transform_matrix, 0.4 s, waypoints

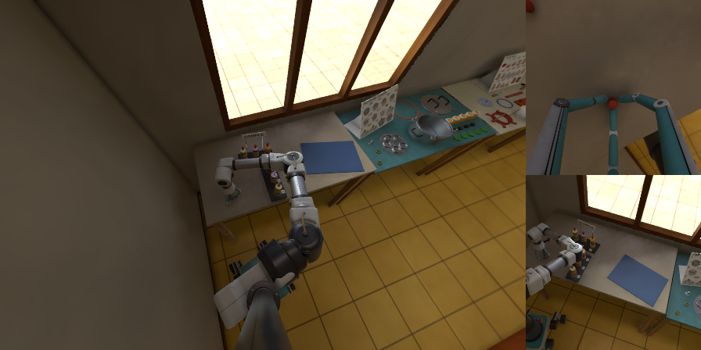R 493 -105 18, 0 0 -100, -98 -22 0, 25, tips 0 -19 199, 16 9 199, -16 9 199. Base. Camera 35 -44 1094, 40 -26 -88, -55 -83 0
matrix: 0.220 -0.976 -0.003 0.493 -0.976 -0.220 -0.001 -0.105 0.000 0.003 -1.000 0.018; gripper: 0.025; thumb: 0.000 -0.019 0.199; index: 0.016 0.009 0.199; middle: -0.016 0.009 0.199
base: 0.000 0.000 0.000

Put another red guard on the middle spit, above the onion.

matrix: 0.220 -0.975 -0.001 0.493 -0.975 -0.220 0.000 -0.105 -0.001 0.001 -1.000 0.016; gripper: 0.001; thumb: 0.000 -0.011 0.198; index: 0.009 0.005 0.199; middle: -0.009 0.005 0.199
